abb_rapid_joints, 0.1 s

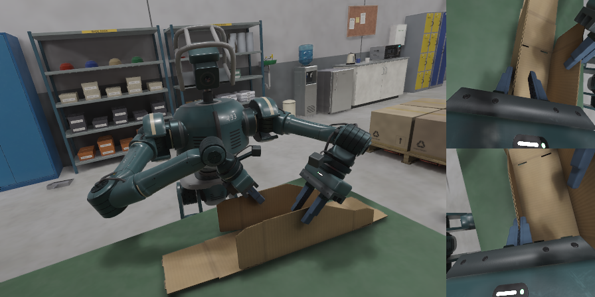R joints 76 26 -67 111 -89 76 -12, 383 47 92, -4 57 -82, 100 6 -1, 2. L joints 76 39 -62 88 -75 85 -38, 505 109 103, -5 -58 -81, -99 -5 10, 34. Torso joints 254. Base. Camera 962 -172 475, -92 21 -34, 25 96 -10
T_ROB_R: MoveAbsJ [75.5,26.1,-67.3,111.2,-89.4,75.7,-11.7], vmax, fine, tool0;
T_ROB_R: g_MoveTo 2.0;
T_ROB_L: MoveAbsJ [76.5,39.4,-61.7,87.6,-74.5,85.4,-38.1], vmax, fine, tool0;
T_ROB_L: g_MoveTo 33.9;
Set_torso [254.0];
Set_base [0.0,0.0,0.0];

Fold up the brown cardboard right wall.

T_ROB_R: MoveAbsJ [75.4,26.2,-67.4,111.3,-89.9,75.5,-11.2], vmax, fine, tool0;
T_ROB_R: g_MoveTo 0.0;
T_ROB_L: MoveAbsJ [75.7,39.2,-61.7,87.2,-68.6,89.8,-33.4], vmax, fine, tool0;
T_ROB_L: g_MoveTo 35.7;
Set_base [-0.1,-0.1,0.0];
